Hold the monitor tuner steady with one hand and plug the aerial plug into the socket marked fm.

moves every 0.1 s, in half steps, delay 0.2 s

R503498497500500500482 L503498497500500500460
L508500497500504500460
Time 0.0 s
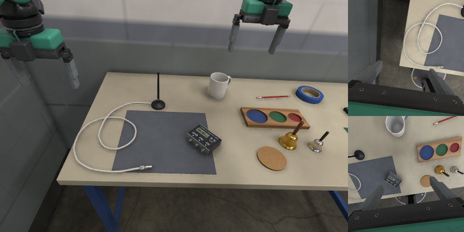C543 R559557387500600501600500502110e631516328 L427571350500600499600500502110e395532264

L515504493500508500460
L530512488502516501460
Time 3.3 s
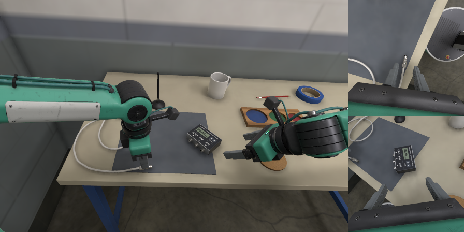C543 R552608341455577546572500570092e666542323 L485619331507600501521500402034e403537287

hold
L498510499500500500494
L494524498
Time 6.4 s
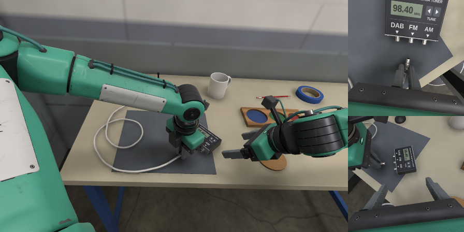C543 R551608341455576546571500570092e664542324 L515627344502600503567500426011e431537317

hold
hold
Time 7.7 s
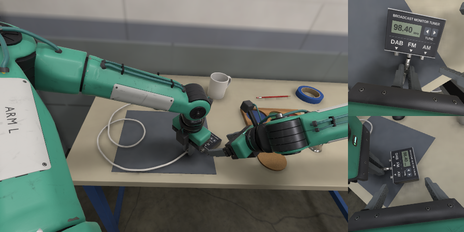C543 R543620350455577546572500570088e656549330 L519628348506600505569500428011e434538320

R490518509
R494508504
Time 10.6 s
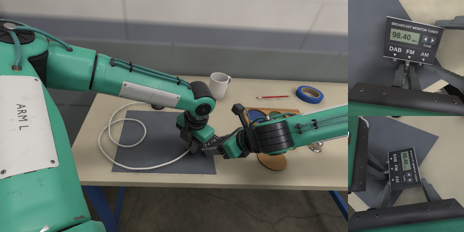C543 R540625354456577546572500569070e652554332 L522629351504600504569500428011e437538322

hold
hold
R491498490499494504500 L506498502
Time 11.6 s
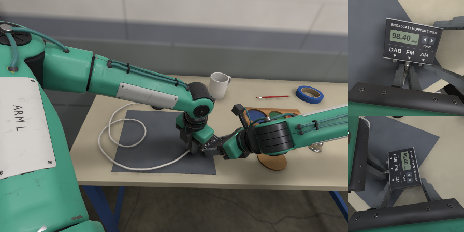C543 R540625353455576546571500570070e653554332 L522629350506600506569500428011e436539321

hold
R502498501 L499498497
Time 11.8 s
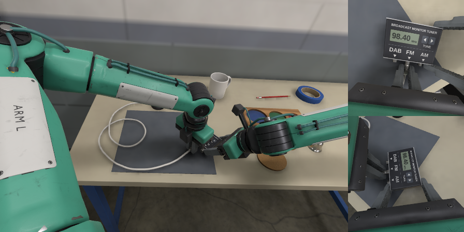C543 R540625354455576546571500570070e653554332 L522629350506600506569500428011e436539321

R501498498500502500513 L501498498499500502519
hold
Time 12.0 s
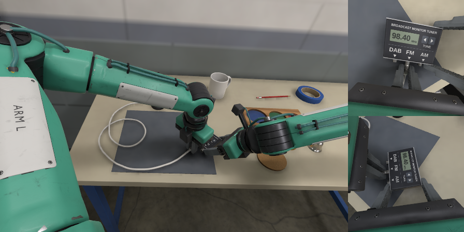C543 R540625354455577546571500570070e653554332 L522629350506600506569500428011e436539321

R501496498500500500500
R501498498
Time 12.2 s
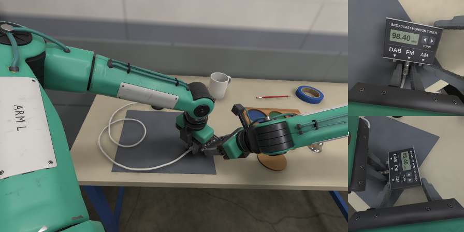C543 R540625354455577546571501570081e653554332 L522629350506600505569500428029e436539322

R501498496 L501496498
R505492493 L499486497
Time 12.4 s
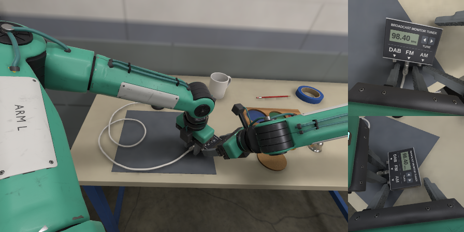C543 R540625354455577546571501570083e653554332 L522629350505600505569500428030e436539322

R511480487 L499470497
R521460478e522470487 L498446495e492472486
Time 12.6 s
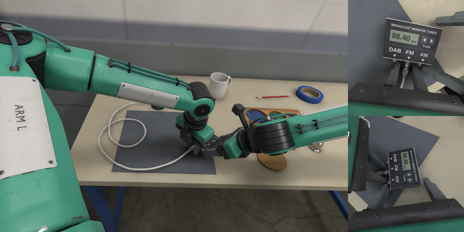C543 R540625353455577546571501570083e653554332 L522628350505600505569500428030e436538321

R529444468e529456479 L491426495e487460478
R532430467e533448474 L479414498
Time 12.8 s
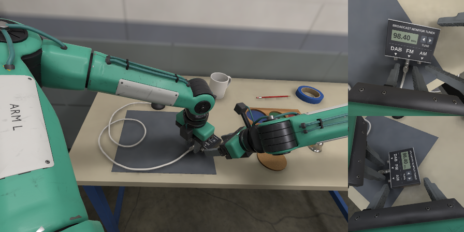C543 R542623352455577546572501570083e654553332 L521625350506600505569500428030e436538321

R529422468e537448471 L467410502
R523418473e533444470 L457414507
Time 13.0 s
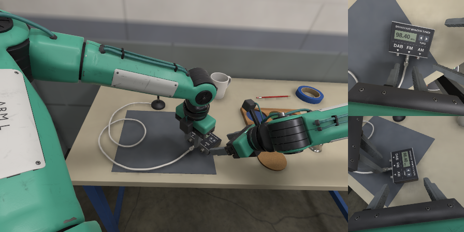C543 R546614348455577546572501570083e659546328 L519614350506600506569500428030e433531317

R519424477e526448471 L454424508500500500500
R515442484e517460477 L463442507
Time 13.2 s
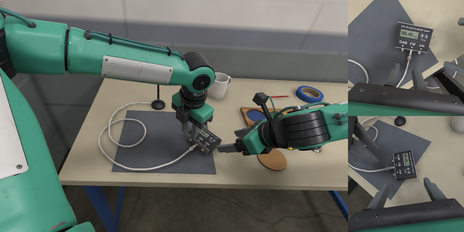C543 R549606345455576546572501570083e663540325 L515605351506600505569500428030e429528312

R509464488 L477462504
R504484495 L490484503
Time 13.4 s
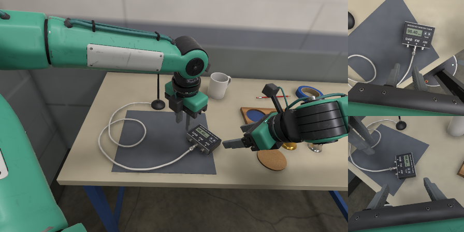C543 R550600344455576546572501570083e664537323 L512599352506600506569500428030e427527310

L497494501
hold
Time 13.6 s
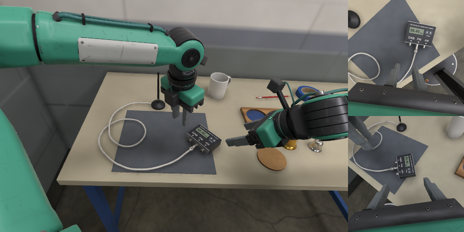C543 R550597343455577546572501570083e665534321 L510596352506600505569500428030e425526308

hold
hold
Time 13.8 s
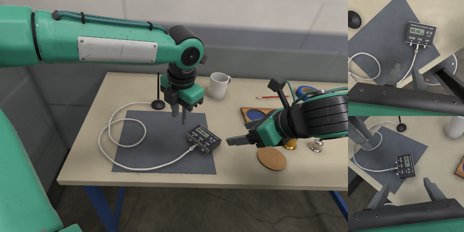C543 R551597343455577546572501570083e666534321 L509596353506600505569500428030e425525308

hold
hold
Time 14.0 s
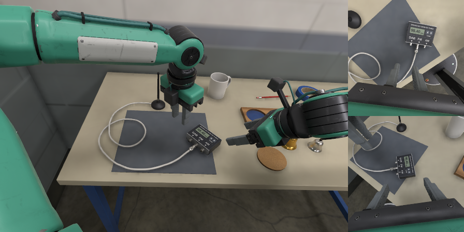C543 R551597343455577546572501570083e665534321 L509596352506600505570500428030e425525308

hold
hold
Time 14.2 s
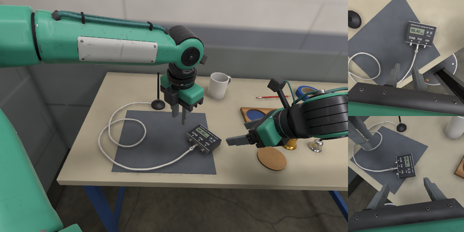C543 R551597343455577546572501570083e665534321 L509596352506600505570500428030e425525308

hold
hold
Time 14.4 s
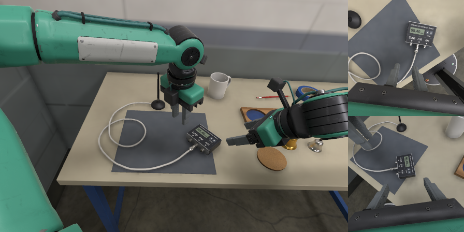C543 R551597343455577546572501570083e665534321 L509596353506600505570500428030e425525308

done
